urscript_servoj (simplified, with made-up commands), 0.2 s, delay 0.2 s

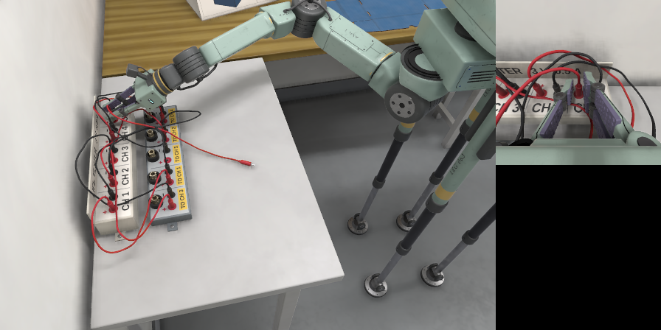R joints 55 103 -93 89 -121 37 52, 991 -83 85, 88 7 -47, 8 -100 0, 17. Torso joints 569. Base. Camera 730 663 772, -7 -61 -79, -99 12 0
servoj([0.9647, 1.8008, -1.6229, 1.5552, -2.1070, 0.6504, 0.9066])
rq_move(219)
set_torso([0.569])
set_base([0.000, 0.000, 0.0000])

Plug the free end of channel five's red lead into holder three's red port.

servoj([0.9726, 1.8128, -1.6155, 1.5680, -2.0970, 0.6642, 0.9079])
set_base([0.000, 0.000, -0.0006])
